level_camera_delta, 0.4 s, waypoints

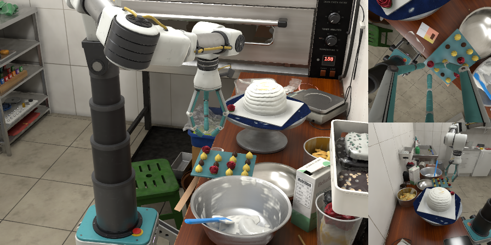R 64 684 1275, 0 100 0, 1 0 -100, 31, tips 0 -22 200, 18 11 200, -19 11 200. Base. Camera 1628, 0 46 89, 100 1 0

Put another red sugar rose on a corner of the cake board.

R498530495500500500499t500501500i500500500m501500500 B500500500
